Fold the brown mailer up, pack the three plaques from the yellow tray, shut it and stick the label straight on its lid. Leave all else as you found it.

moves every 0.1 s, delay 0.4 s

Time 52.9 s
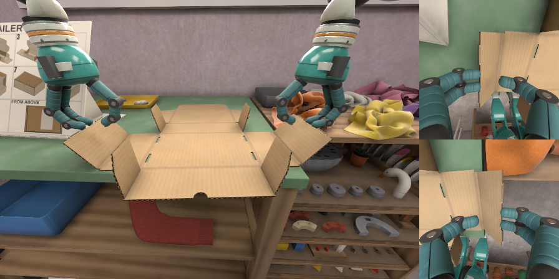C529 R550532333491600500600509502033t500476630i512525632m488525632e608470281 L442533328508600500600492504029t500524630i512478630m488478630e390452275 E500529

R492482498i500498499m500497498 L504488497i500501501m500501501
R488484495500500499500i500500499 L510486496i500501498m500501498
R492492496m500501500 L508492497500500500500i500500497m500500497
R498500499i500502500m500502501
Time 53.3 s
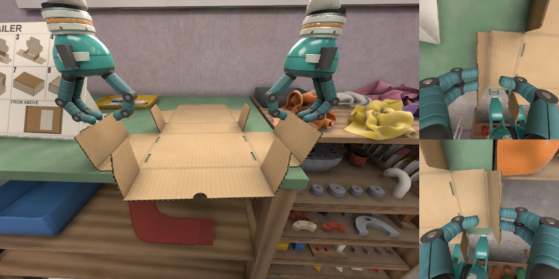C529 R545528332494600499600506503030t500476630i512523632m488523632e604467283 L447529328505600500600495504031t500524630i512476633m488476633e394449277 E500529

L500501500
hold
Rm500501500
hold
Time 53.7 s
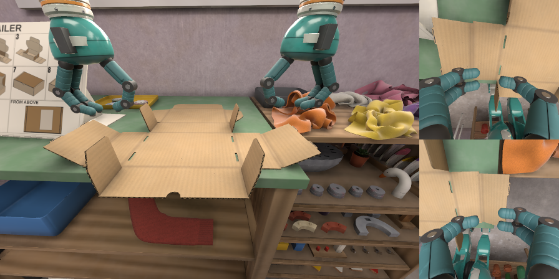C529 R542523331495600500600505503029t500476630i512522631m488521630e603465284 L450524327505600500600495503029t500524630i512477631m488477631e395447277 E500529

L500502500
hold
L500502500
hold
hold
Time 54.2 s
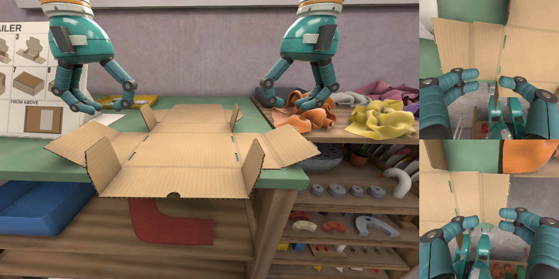C529 R542523331495600500600505503030t500476630i512523631m488523631e603465284 L450524327506600500600494503030t500524630i512477631m488477631e395447277 E500529

R478502499506501498500t500499500i500501500m500502500 L500501501
R455503499513502496500t500491501i500510501m500510501 L500502501500500499500
R445502498516502496500t500487507i500518512m500518512 L499502501500500498500
R445503498515503496500t500479515i500522515m500522515 L498502502
R448510499511502497500t500478514i500517511m500517511 L499501502500500498500
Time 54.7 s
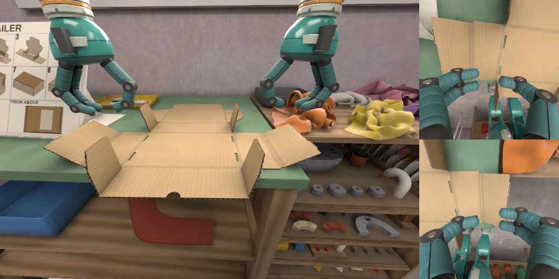C529 R542523331495600499600505503030t500476630i512523631m488523631e602466284 L450525327506600500600494503030t500524630i512477631m488477631e395447277 E500529

R452518500507501498500t500484508i500510505m500510505 L500501502
R454524500i500507502m500507502 L500502502500499499500
R457527500 L500502501500499499500
R473529500 L499502501500500498500
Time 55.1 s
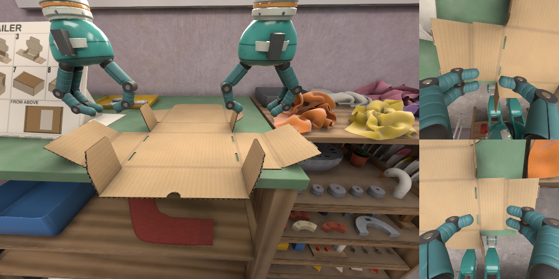C529 R518525331502598521600499499069t500458641i512544644m488544644e584466292 L450525327507600500600493503030t500524630i512477631m488477631e394448277 E500529

R489528499 L499501502500500498500
R499521499 L500501502
R502513500 L500501502500500499500
R509506501 L500502502500500498500
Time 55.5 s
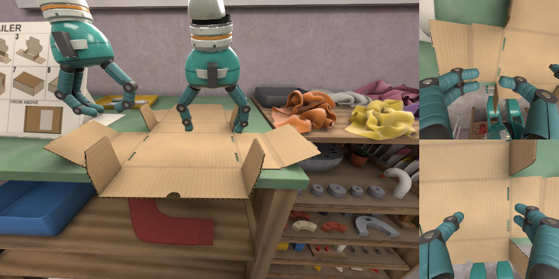C529 R499535331503597525600497499089t500446646i512553647m488553647e568473295 L450526328510600500599490504030t500524630i512477631m488477631e394449277 E500529

R517506502500498500500 L499502502
R522506503 L499502502500500499500
R525507504500498500500m500506500 L499502502500500498500
R524507504500498500500m500508500 L495505501
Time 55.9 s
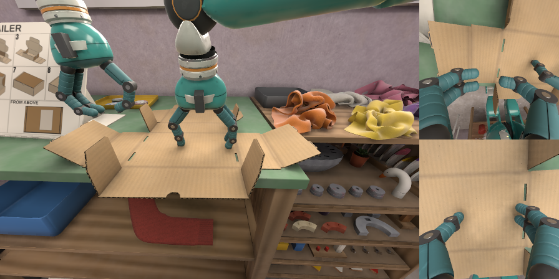C529 R498542331502597526600498499090t500446646i512553647m488553647e567476295 L450526329511599500599489504030t500524630i512477631m488477631e393449277 E500529

R524507503499497500500m500509500 L489509501500500498500
R524507503499497500500m500510500 L486512501500500498500
R523507503t500503500m500511500 L486512500500500497500
R514509502t500504500 L486512500
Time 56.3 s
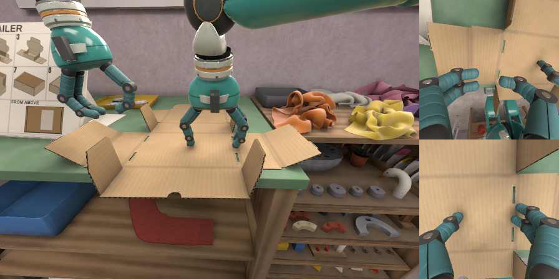C529 R505542332502597526600497501089t500444645i512553647m488547646e574475294 L449527329514599500599486504030t500524630i512477631m488477631e393450276 E500529

R504510500500501500500t500505500m500510500 L487511501500500498500
R501511499 L492507501
Rt500504501
Rm500506501
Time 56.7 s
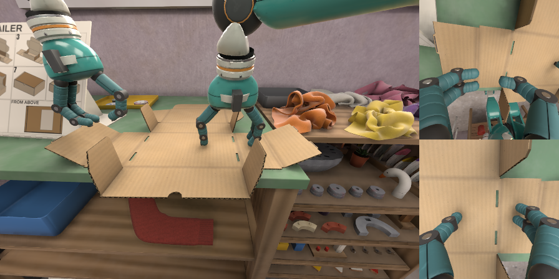C529 R513542333501597526600497505092t500443645i512553647m488550646e582475293 L444532329517598500598483504030t500524630i512477631m488477631e389453274 E500529

Rt500502501m500505501
hold
Rm500504501
Rt500501501 L501499502
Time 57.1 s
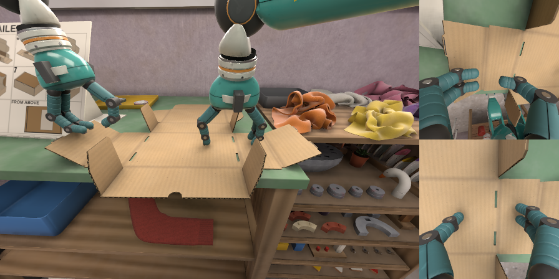C529 R513542333501596527600498505090t500447645i512553647m488555646e582475293 L440535329519598500598481504030t500524630i512477631m488477631e387455272 E500529

L501498503
Rm500503500
Rt500501501
Rm500503500
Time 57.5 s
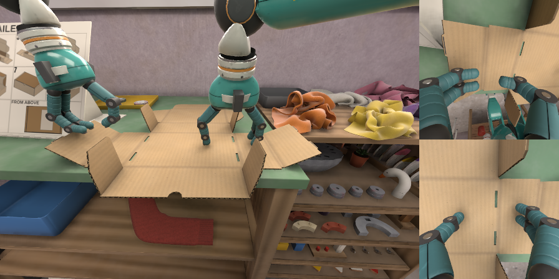C529 R513542333501596526600498505090t500447645i512553647m488555647e581475293 L440535329519598500598481504030t500524630i512477631m488477631e387455272 E500529

Rm500502500
R504507500t500501500 L505502504
R504498500 L516507510500502499500
R504492500t500501500 L525512515500503499500
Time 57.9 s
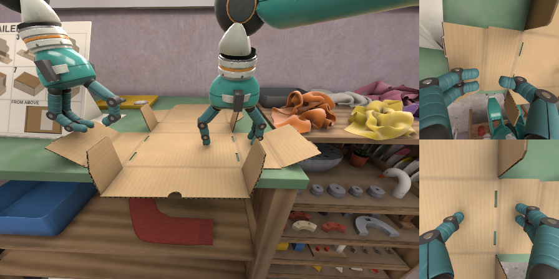C529 R513542333501596526600498505090t500447646i512553647m488555647e581475293 L441534330519598500598481504030t500524630i512477631m488477631e387455273 E500529

R502492500t500501500m500499500 L528513516501503499500e523508519
Rt500499500m500498500 L525514514501503499500
Rm500497500 L520518511
L513520507
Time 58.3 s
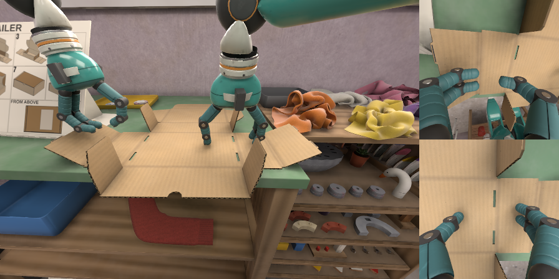C529 R514541333501597526600498504091t500447646i512553647m488556647e582474292 L445536332520598499598480502030t500524630i512477631m488477631e389456275 E500529

L506517504
R499501499 L506513500
L513507499500499500500
L521505498500498500500
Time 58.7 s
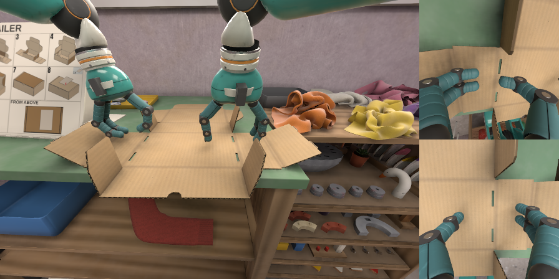C529 R514539333501597526600498504090t500446646i512553647m488554647e582473292 L455544338521598499598479499030t500524630i512477631m488477631e400462283 E500529

R501502500 L524505499500498500500
L525505498499498500500
R500500500500501500500 L525504498499498499500
L518499497i500499502m500499502
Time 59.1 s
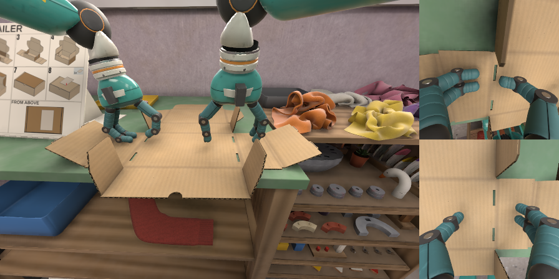C529 R513539333501597526600497504090t500446646i512553647m488553647e582473292 L460546338521598500598479501029t500524630i512477630m488477630e403463285 E500529

L504489495
R500503500 L487478493500500500500
R500507499 L469472490
R499512499 L460476488500500501500i500501499m500501499e469480480
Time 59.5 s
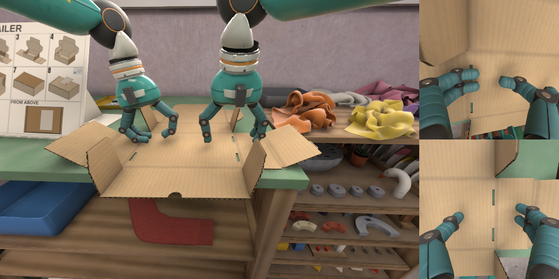C529 R513539332502597526600497503090t500446646i512553647m488553647e582473292 L469546338521598500598479503030t500524630i512477630m488477630e408463288 E500529

R499514500 L457482488e470484478
R501514500 L457491489e472491478
L457500492
Rt500498500 L465505494
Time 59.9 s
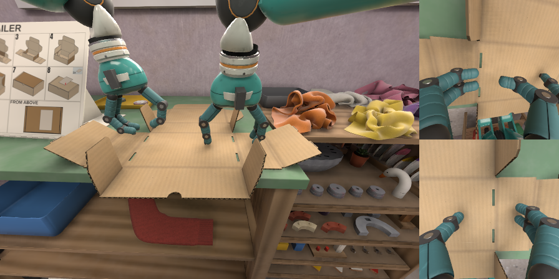C529 R513541332501597526600498503089t500447646i512553647m488553647e582475292 L458535334520598501598480503030t500524630i512476631m488476631e398456282 E500529

Rm500498501 L482502498
Rt500497500 L496500501
Rm500497501
Rt500496501
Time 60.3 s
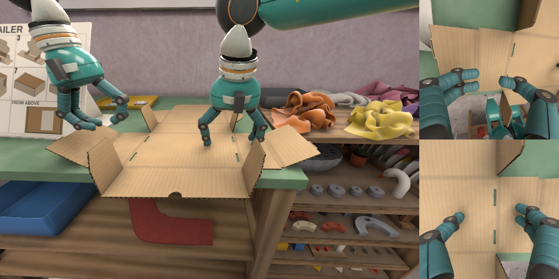C529 R513542333501596527600498503089t500448645i512553647m488554646e582475293 L442534330520598501598480503030t500524630i512477631m488477631e390454275 E500529

Rm500497502
hold
Rt500496500m500497502 L499500502
Rm500497502
